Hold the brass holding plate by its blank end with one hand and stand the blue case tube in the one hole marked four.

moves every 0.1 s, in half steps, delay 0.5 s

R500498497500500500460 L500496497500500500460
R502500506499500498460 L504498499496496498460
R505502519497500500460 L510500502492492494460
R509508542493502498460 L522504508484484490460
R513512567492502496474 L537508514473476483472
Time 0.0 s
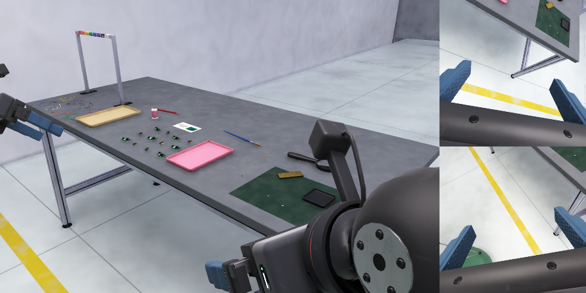C524 R511561331466561572590498544110e533623210 L403569440564566540572468439110e260596413

R520518590488502495500 L551512521464466478500
R524522605485502494500e516476601 L557514523456460474500
R525520609484504493500e512472606 L559512521456460474500
R523518603485504494500e508472597 L555512520458462475500
R521516592488504495500e504472587 L550510516462464476500
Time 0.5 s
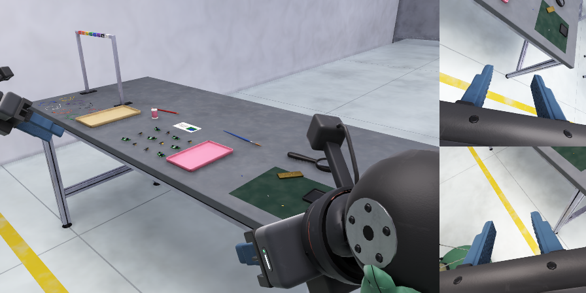C524 R512562336467563570590499543050e534621214 L406570441564566540574461446053e261594414

R517514577491504495500 L543508514468470480500e518426532
R514510564491502495500 L533506512473476483500e522464523
R513508559491502495500 L530504511474476485500e542530520
R516514570491502495500 L537508514469474484500e565586519
R522518593488504495500 L551512521459466479500e591614519
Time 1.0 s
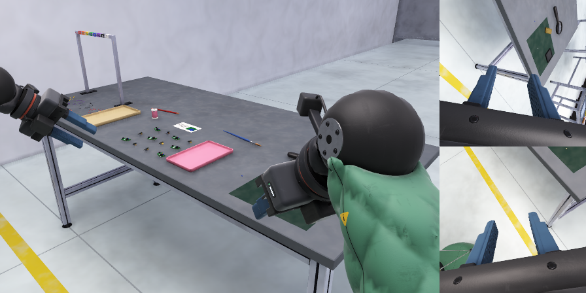C524 R518569366472575560591500542044e538614239 L422575448565566537572431498044e267580424

R525522609486504493500 L562516522454460476500e605624514
R525522619485504491500 L566516523453456474500e611620509
R525518609485504491500 L565514522453456474500e611606502
R522514596486504493500 L565514522451456475500
R518510576489504493500 L563514523450456477500
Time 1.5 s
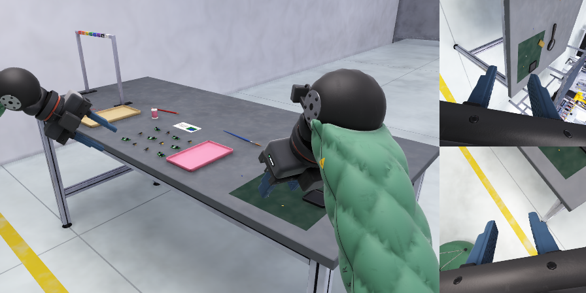C524 R522573386476581553592501540044e538607256 L432578453566566535557425535044e275579430

R512506552493504495500 L563514523450456477500
R506504529497502497500 L564514525450454477500
R503500510 L564514525450454477500
L564514525450456477500
L562514524451458478500e608562471
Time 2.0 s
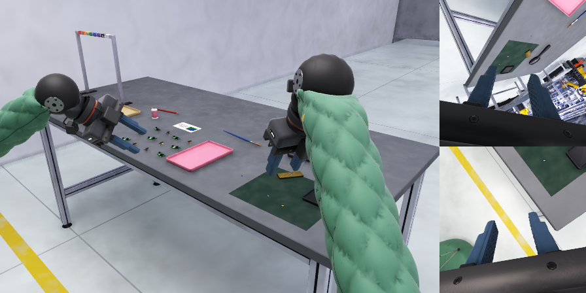C524 R529579414483589541593501537044e535595281 L450583460568566532517443581044e301607432

L564516525451456478500
R499496498 L566516526449456479500
L566516526448454478500
L563516526449456479500
R499496496 L562514524451456481500
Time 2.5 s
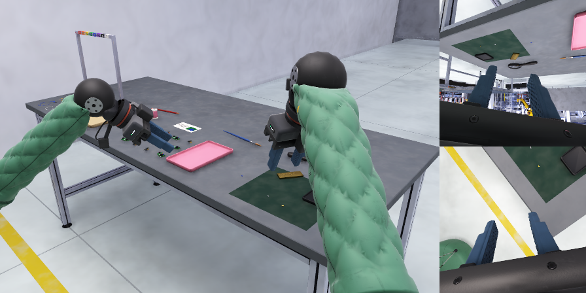C524 R530580421485591539593500536044e533590288 L467588468570566528473488595044e327624429

L563514526448456481500
L564514525448456481500
L564514525448456481500
L564514525448456481500
L562514524449458482500
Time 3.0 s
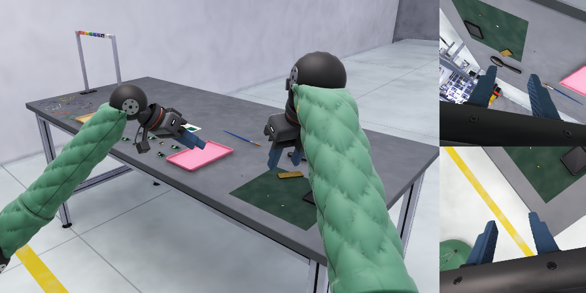C524 R530580421485591540593500536044e533590288 L484593475571565526441537571044e355636420

L564516525448456484500
L563514526448458484500
L566514526446456482500
L563514526448456484500
L560514526449458485500
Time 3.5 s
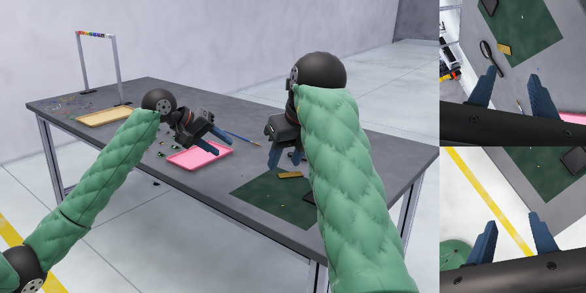C524 R530580421485591540593500536044e533590288 L502598483573564522432572516044e381640410

L563514526446456485500
L563512526447458486500
L563512526447458486500
L560512526447458486500
L561514527446456488500
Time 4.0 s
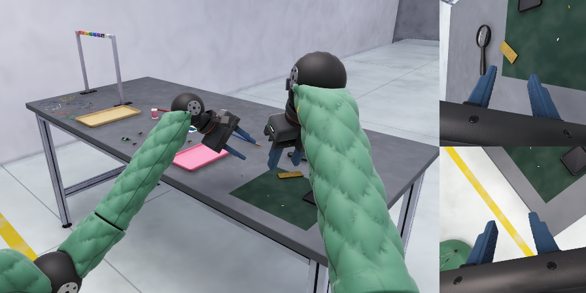C524 R530580421485591540593500536044e533590288 L519604490575564519449573455044e405637400

L560514526449458488500
L556518524451460488500
L549522522455464490500
L537526519465472492500
L523526512478482495500
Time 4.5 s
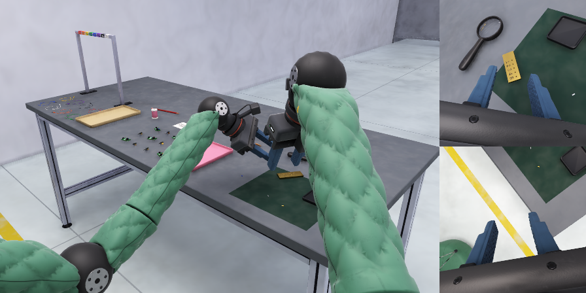C524 R530580421485591540593500536044e533590288 L536609497576563516484542411044e425625394

L508522506490490498500
L500514503
L498504501500498500500
hold
L499494498
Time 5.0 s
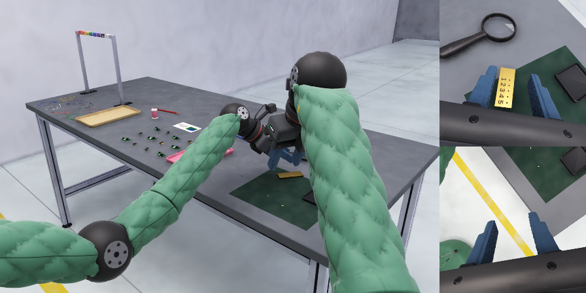C524 R530580421485591540593500536044e533590288 L550616503577562514515503401044e437611393

hold
hold
hold
R499494496 L496492498
hold
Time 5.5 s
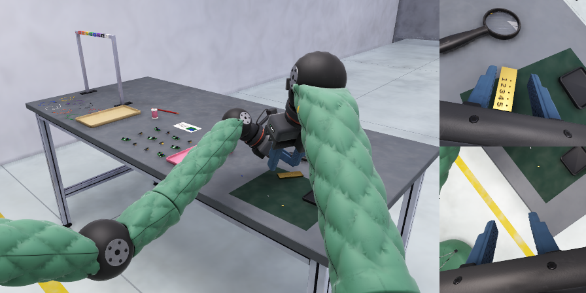C524 R530580420485591540593500536044e533590288 L551619504577562514518500402044e438610393

R499494496 L497492497
hold
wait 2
L495508497
L490522498
L489538499
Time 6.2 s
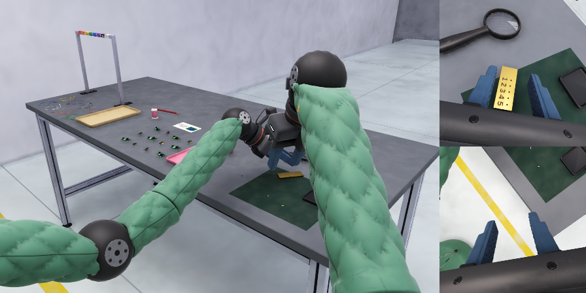C524 R530580420485591540593500536044e533590288 L551618504577562515518500402044e438611393

L490546500
L493540498499502498500
L495526497
R497496497 L497514497
hold
L500498497
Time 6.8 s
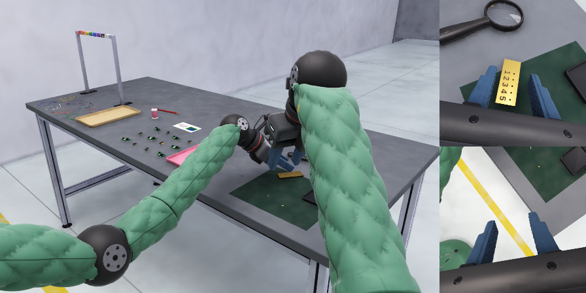C524 R530580420485591540593500536044e533590288 L549625504577562515518500402044e437613393

hold
hold
L497496497
L497496497500500500460
L497496497500500500460
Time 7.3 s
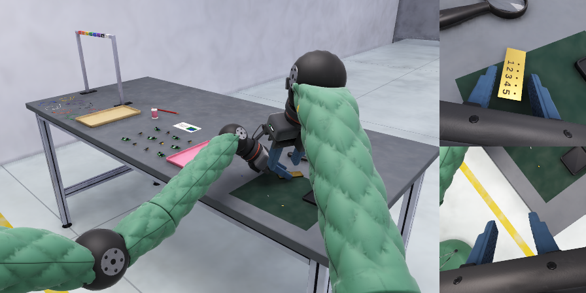C524 R530580420485591540593500536044e533590288 L549631504578561513517500402044e435615392

L499496498500500500460
L500496497500500500464
hold
hold
hold
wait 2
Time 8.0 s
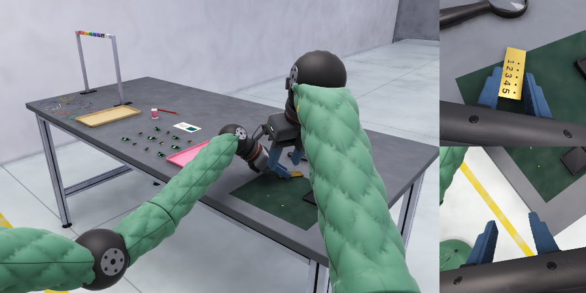C524 R530580420485591540593500536044e533590288 L549631504578562513517499402029e435615392

hold
L499496496
L501496494
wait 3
R498504501
R497512505
R493526511 L499486498
R491538515 L497474497
R491544518e480524519 L497456490502504499500
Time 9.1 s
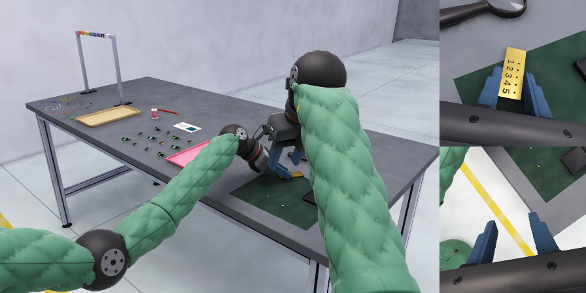C524 R530580420485591540593500536044e533590288 L549631504578562513518499402029e435616392

R493538516500500500500 L494446477502512499500
R495528512 L486440455500526500500
R495518507 L478446433500538500500e493494514
L472452412500550500500
L464460400500558500500
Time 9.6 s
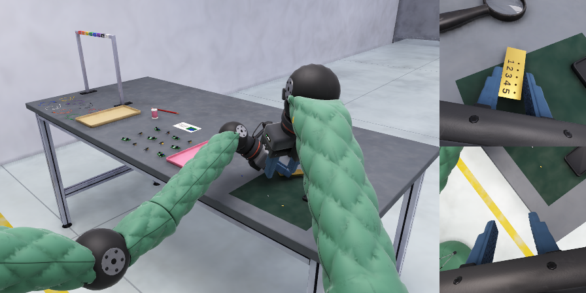C524 R529587423485591539593500536044e532592288 L549628504578562513517499402029e436615392

L462460391499564498500
L461460390499566498500
L461458392498564501500
L460460395498562501500
L462462404500558500500e489490525
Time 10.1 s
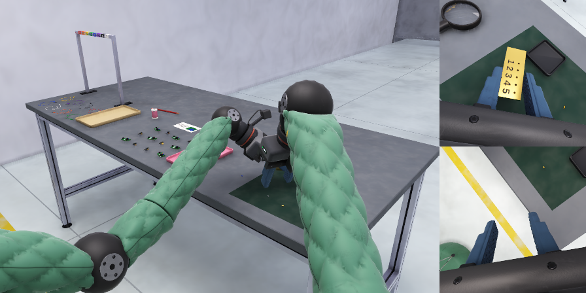C524 R528593426485591539593500536044e529596290 L544616488578562490487500401029e435617391

L463462414499554498500e449500560
R499498498 L461464418497552500500e414498597
L459470419497552500500e404482607
L461474428497546500500e423470592
L471478449497532500500e453468562
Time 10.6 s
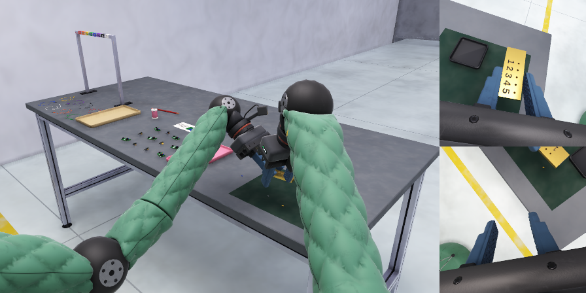C524 R528593426485591539593500536044e529596290 L535607462563562453440500420029e435618390

L483486467497520500500e481474537
Le498480517
R500496497
hold
hold
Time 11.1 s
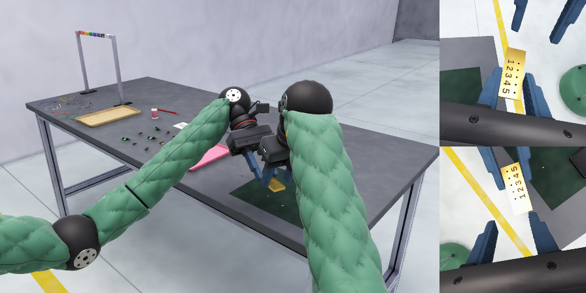C524 R528593426485591539593500536044e529596290 L525599440533562429409500458029e416618409

R499502498
R498508501 L499494496
R497516505
R495520507
R495520507
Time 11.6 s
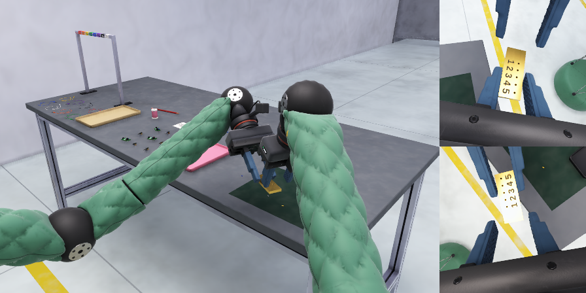C524 R528593426485591539593500536044e529596290 L524598437529561426407500464029e412616413

R497518505
R497510503
R498504501
R499500498
hold
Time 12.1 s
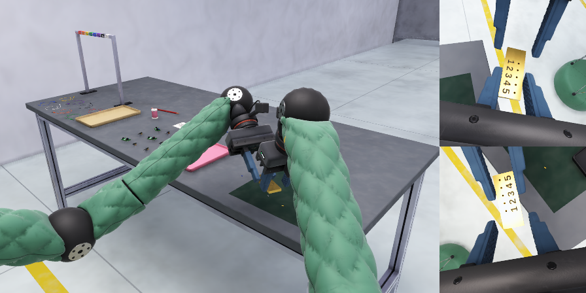C524 R527598428485591539593500536044e528597290 L524598437529561427407500464029e412616413

hold
hold
R500496497500500500460
R500496497500500500460
R499496498500500500460
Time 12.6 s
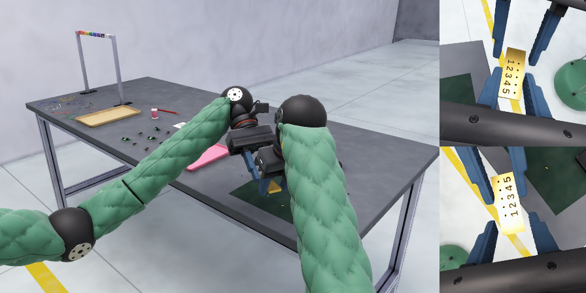C524 R527601429485591539593500536044e528598291 L524598437529561427407500464029e412616413

R499496498500500500464
R500496497
hold
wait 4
L500496497500500500514
hold
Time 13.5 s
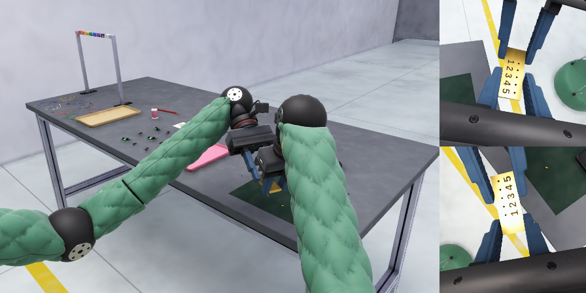C524 R527601429485591539593500536030e528598291 L524598437529561427407500463029e412616413

hold
L497496497
L496492501e503484510
L493486511e495470525
L490478526501496504480e483454542
L485474541505490509500e472440557
L482480554508480519500e460430564
L484494560511466530500e454424567
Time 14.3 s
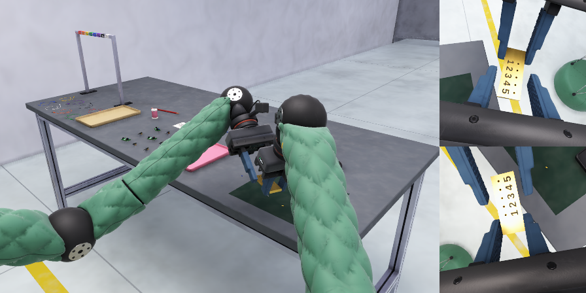C524 R527601429485591539593500536030e528598291 L524598437529561426407500463043e412616413

L487508563514454535500e450426562
L487518563516448539500e467442542
L488520561518444537500e483460524
L490520560517442533500
L490520563519438529500
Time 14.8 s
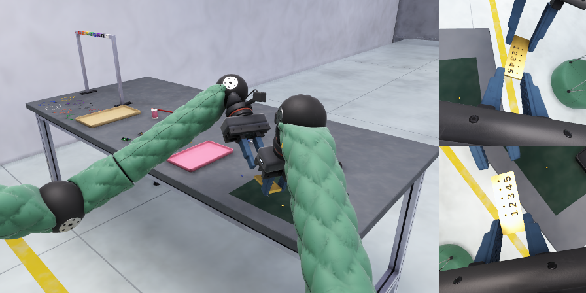C524 R527601429485591539593500536030e528598291 L521594448529567432412492454023e403606425

L490518563519436526500
L488516564518434522500
L490516563517434517500
L491516552515444511500e509506495
L494510536512460505500
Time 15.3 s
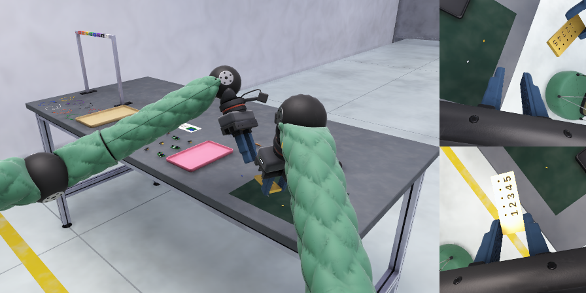C524 R527601429485591539593500536030e528598291 L517600465531585458451477416023e392593437

L495506525508472504500
L498496520508476501500e538530474
L497500518508478501500e567570442
L496508517507476502500e578578431
L496510527508468501500e589572422
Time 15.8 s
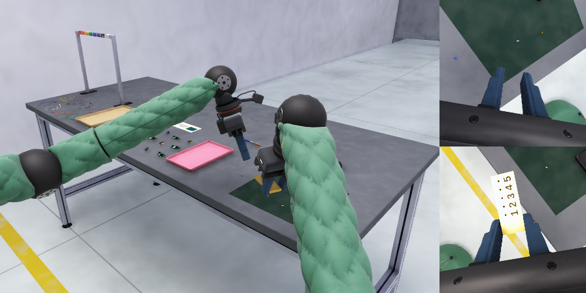C524 R527601429485591539593500536030e528598291 L515605481531594489506486401023e387592439

L495510535510460500500e601568406
L494514536512456498500e609558397
L492512540513452494500e613542392
L491512546515448493500e621524382
L491514539513454494500e608506398
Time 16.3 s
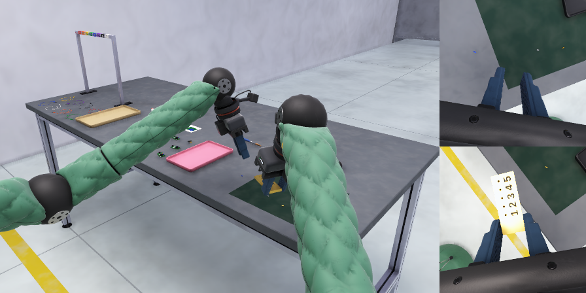C524 R527601429485591539593500536030e528598291 L514606488531595502529493405023e395604430

L495508525512468498500e579490430
L496502514507480499500e546486462
L500498503e521488488
R499496498 L499498498
hold
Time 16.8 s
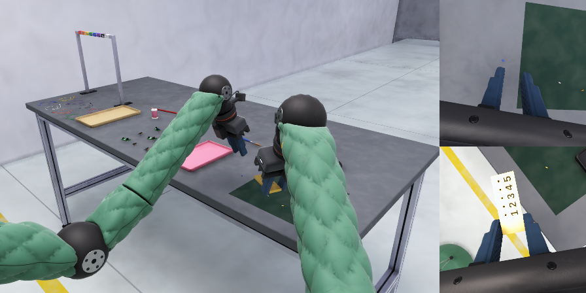C524 R527601429485591539593500536030e528598291 L512610500531592524566497425023e421619403

hold
L500496497503506503500e508486501
L500498497504516507500e517480496
R499496496 L502500496506530513500e528472493
L502502496507544521500e518472506
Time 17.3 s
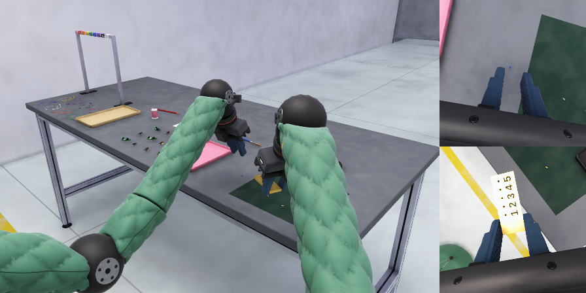C524 R527601429485591539593500536030e528598291 L511611503528591531575499433023e432619393

L503502495506556523500
L499502498506560526500
L499504498506564526500
R499494498 L500504497505566525500
L502504496503568523500
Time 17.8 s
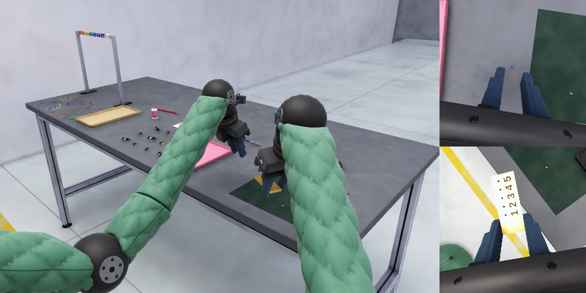C524 R527601429485591539593500536030e528598291 L511612503527592530566505425023e435617391

L503502497502566522500
L502502496501566520500
L500504497500568518500
R499496496 L502502496500568518500
L502502496498568517500e483456542
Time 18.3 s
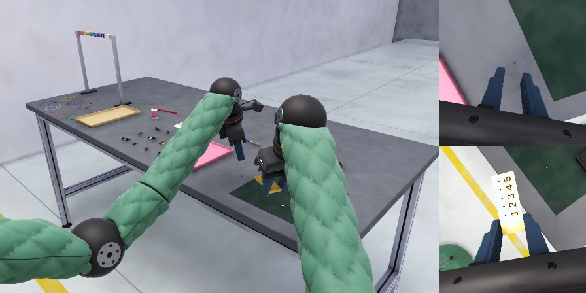C524 R527601429485591539593500536030e528598291 L512614503519596521507520402023e432613398

L502504496497570515500
L497504500496568514500
L502502496495566512500
L502502496493568511500
L502508496494560508500
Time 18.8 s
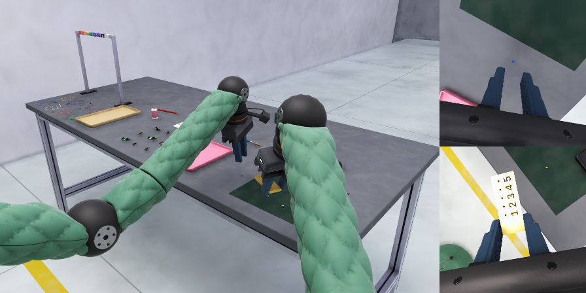C524 R527601429485591539593500536030e528598291 L513616503510599512445516418023e428607406

L499516496494550508500
L499522496497532505500
L499518496500516503500
L499512496500506500500
hold
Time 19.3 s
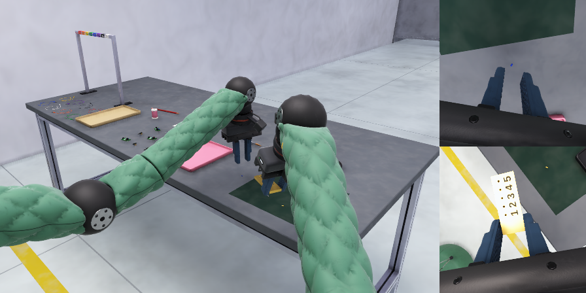C524 R527601429485591539593500536030e528598291 L513619503503600503406504466023e425599414

hold
L499504496500502500492
L499514496500506500500
L499526498500508500500
L499530498500508500500
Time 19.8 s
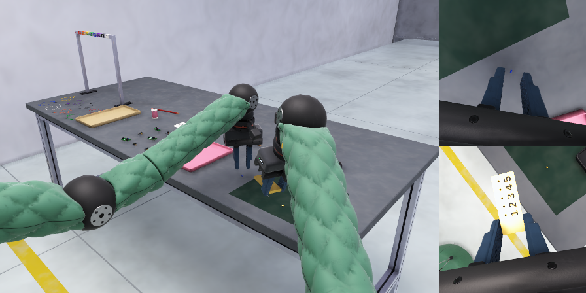C524 R527601429485591539593500536030e528598291 L513624503500600500401500486023e425597415

L497526497
L499518496500502500500
L499508496
hold
hold
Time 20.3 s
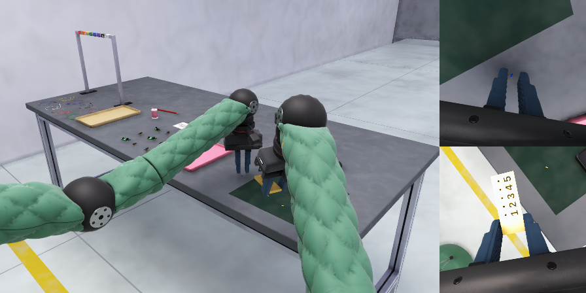C524 R527601429485591539593500536030e528598291 L513629503500600500400500491015e424598415

L497498497
hold
hold
L499498496500500500484
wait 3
L497498497
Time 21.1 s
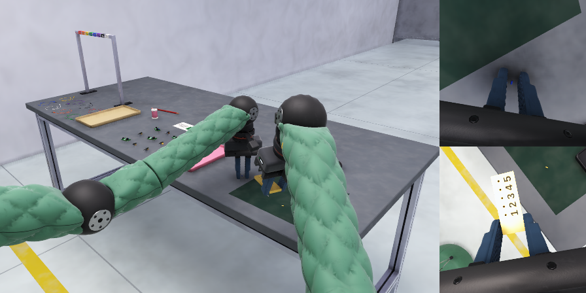C524 R527601429485591539593500536030e528598291 L513633503500600500400500492016e424600415

hold
hold
hold
L497488497
L498478494
L498460491497498497500
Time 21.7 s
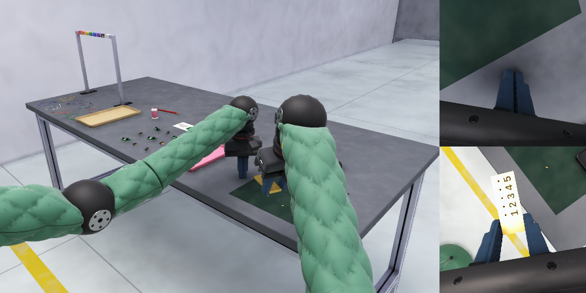C524 R527601429485591539593500536030e528598291 L513633503500600500400500493001e424600415

L499446483494494492500
L499438467487488485500
L502440449481480477500
L501444432470474470500
L501446419462468464500
L498450413455466462500e498554466
L497450412451466463500e477558478
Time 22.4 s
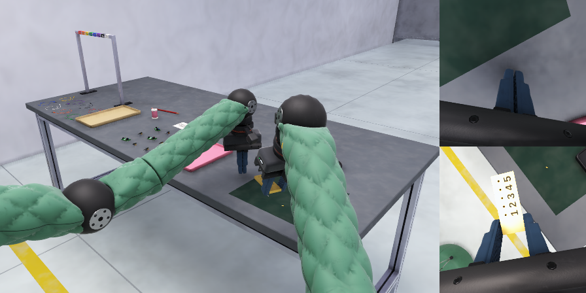C524 R527601429485591539593500536030e528598291 L513628502501600498400501491001e424599415

R499496498 L495448416448468465500e475556479
L498446413446470466500e482556468
L497444412442472467500e481558464
L497442412439476467500e477558462
L497446414439482470500e474558462
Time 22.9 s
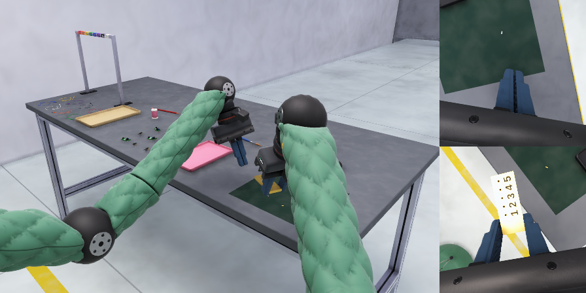C524 R527601429485591539593500536030e528598291 L513612484534591475410523463001e424614406

L498450419442484473500e471556462
L504462427451488478500e470550467
L516476435462492482500e474540472
L528494446474496488500e491528471
L534508456485498494500
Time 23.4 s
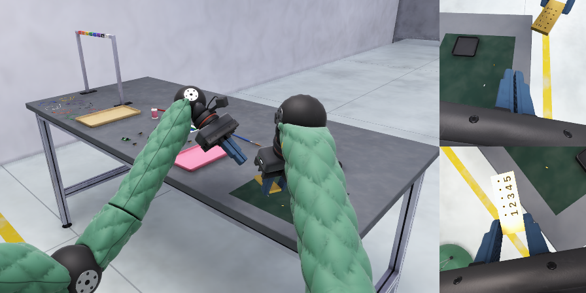C524 R527601429485591539593500536030e528598291 L512599462567557452432521429001e417631396

L533512468
L525512477
L514506486499500498500
L510502490
hold
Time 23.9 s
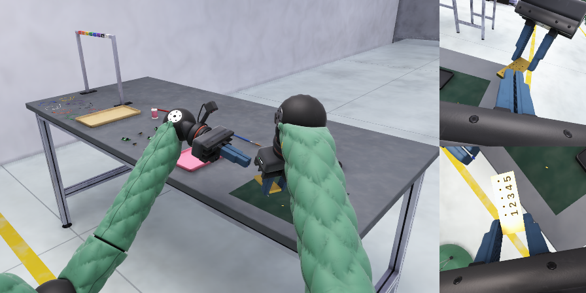C524 R527601429485591539593500536030e528598291 L514591445579525444442503419001e411644386

hold
hold
L500498497
hold
L502498496
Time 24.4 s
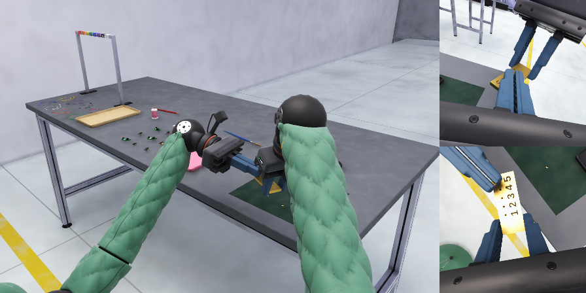C524 R527601429485591539593500536030e528598291 L521595439580520444443500418001e413646381

L501498494
hold
L500498497
hold
hold
hold
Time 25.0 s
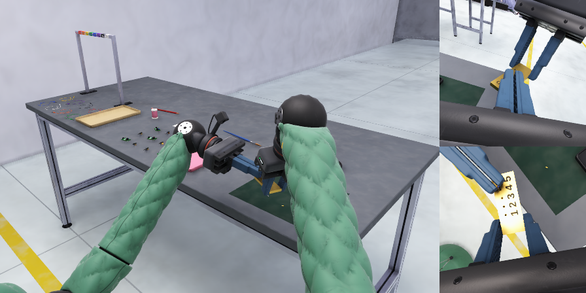C524 R527601429485591539593500536030e528598291 L522595439580520444443500418001e413646381

L500498497
hold
L499498496
L499498496
L502498496
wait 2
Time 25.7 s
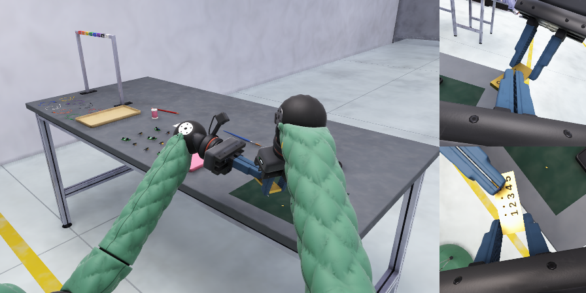C524 R527601429485591539593500536030e528598291 L522596439580520444443500418001e413646381

hold
hold
L499498496
L502498496
hold
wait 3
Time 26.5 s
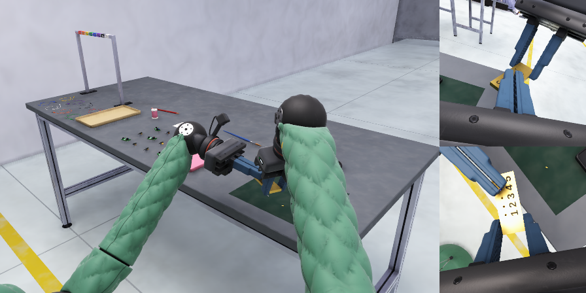C524 R527601429485591539593500536030e528598291 L522596439580520444443500418001e413646381

L499496496
L497498497499500496500
L499498498495500491500
L499498498494500489500
L500496497494500489500
L500496497492500491500
L499496496492500491500
L497498497494500492500
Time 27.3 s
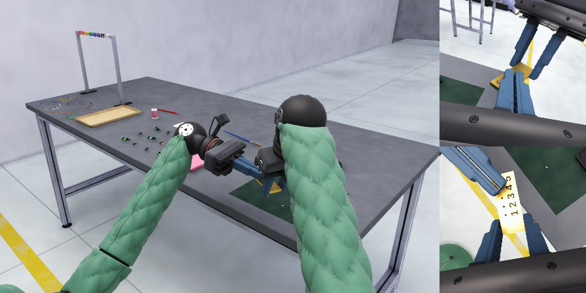C524 R527601429485591539593500536030e528598291 L522596439580519444443500418001e413647380

L499498498495500491500
hold
L500496497499500498500
hold
hold
